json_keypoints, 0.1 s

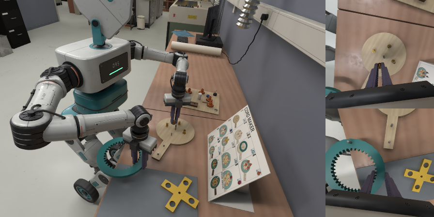R 425 -222 75, 0 0 -100, 100 -3 0, 36. L 445 90 98, -1 1 -100, 80 60 0, 11. Base. Camera 690 -639 730, -32 74 -59, 89 45 8
{"right": {"points": [424.8, -222.3, 195.0, 396.6, -221.3, 75.0, 453.0, -222.9, 75.0]}, "left": {"points": [446.2, 88.9, 217.6, 458.0, 99.1, 97.6, 433.0, 80.5, 97.6]}, "base": [0.0, 0.0, 0.000]}

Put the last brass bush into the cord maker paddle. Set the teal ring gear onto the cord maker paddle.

{"right": {"points": [425.1, -220.6, 200.2, 401.4, -216.7, 80.4, 447.1, -225.3, 80.1]}, "left": {"points": [450.7, 66.1, 198.2, 458.8, 72.3, 78.3, 442.6, 60.2, 78.2]}, "base": [0.1, 0.1, 0.000]}
